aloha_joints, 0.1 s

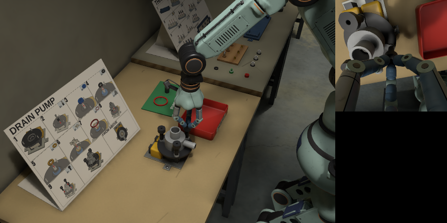R joints -36 25 103 -7 45 166, 384 289 129, 1 0 -100, -58 -82 -1, 7, tips 0 -11 146, 10 6 146, -10 6 146. Torso joints 273. Base. Camera -73 1094 976, 42 -63 -65, -83 -56 1
[-0.632, 0.438, 1.800, -0.119, 0.787, 2.898, 0.05, 0.000, -0.011, 0.146, 0.010, 0.006, 0.146, -0.010, 0.006, 0.146, 0.273, 0.000, 0.000, 0.000]

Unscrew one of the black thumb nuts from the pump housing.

[-0.629, 0.463, 1.797, -0.118, 0.769, 2.577, 0.06, 0.000, -0.011, 0.147, 0.011, 0.006, 0.147, -0.010, 0.006, 0.147, 0.272, 0.000, 0.000, 0.000]
